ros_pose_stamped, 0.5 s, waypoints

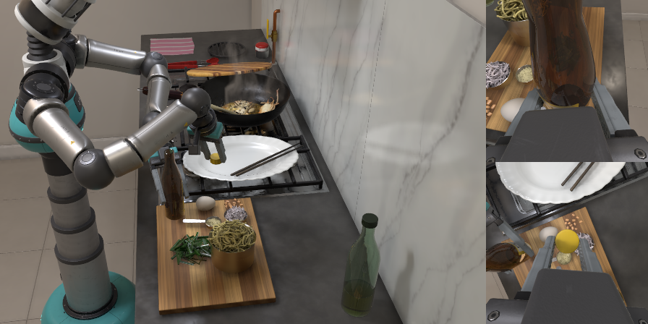R 447 -238 217, 21 37 -90, 88 -47 1, 32. L 332 -229 91, 19 -81 -56, -97 -23 1, 54. Camera 343 -1476 1022, 12 82 -55, 99 -14 0
right_pose: {position: {x: 0.4466, y: -0.2381, z: 0.2171}, orientation: {x: -0.835, y: -0.504, z: -0.191, w: 0.108}}
right_gripper: {position: 0.0325}
left_pose: {position: {x: 0.3317, y: -0.2291, z: 0.0915}, orientation: {x: 0.694, y: -0.546, z: 0.367, w: 0.293}}
left_gripper: {position: 0.0544}

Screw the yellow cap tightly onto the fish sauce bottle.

right_pose: {position: {x: 0.3499, y: -0.2194, z: 0.2731}, orientation: {x: -0.734, y: -0.643, z: -0.167, w: 0.142}}
right_gripper: {position: 0.0001}
left_pose: {position: {x: 0.3317, y: -0.2292, z: 0.0915}, orientation: {x: 0.693, y: -0.546, z: 0.367, w: 0.293}}
left_gripper: {position: 0.0446}
